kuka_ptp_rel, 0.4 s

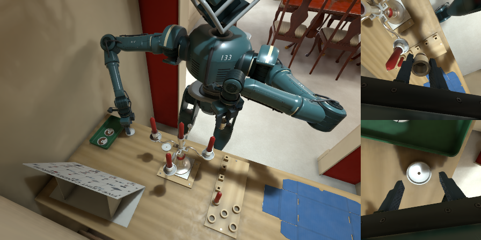R joints 77 76 -120 111 -112 52 106, 318 -381 48, 0 0 -100, -89 -46 0, 70. L joints 98 43 -78 128 -75 100 136, 322 134 362, 0 0 -100, -76 65 0, 30. Torso joints 441. Base. Camera 840 176 961, -59 -26 -77, -41 91 1

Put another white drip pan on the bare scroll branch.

R: PTP_REL {A1 -3.55, A2 -3.77, A3 -0.36, A4 -4.51, A5 -0.84, A6 -3.93, A7 0.99}
L: PTP_REL {A1 0.02, A2 0.01, A3 0.01, A4 0.05, A5 0.02, A6 0.00, A7 0.04}
L: GRIP(21.2)
